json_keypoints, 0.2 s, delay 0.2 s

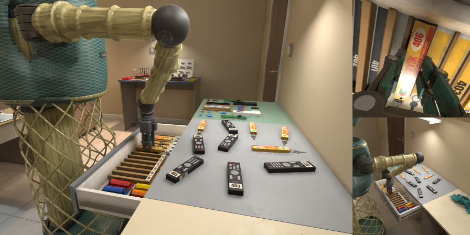R 403 -17 728, 0 0 -100, 14 99 0, 30. Base. Camera 677 -1004 1214, -12 94 -31, 99 12 -1
{"arm": {"points": [403.5, -16.3, 848.2, 399.6, -41.3, 728.3, 406.5, 7.9, 728.1]}, "base": [0.0, 0.0, 0.000]}

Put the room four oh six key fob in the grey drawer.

{"arm": {"points": [403.6, -16.5, 841.8, 400.4, -37.1, 721.9, 406.1, 3.4, 721.8]}}
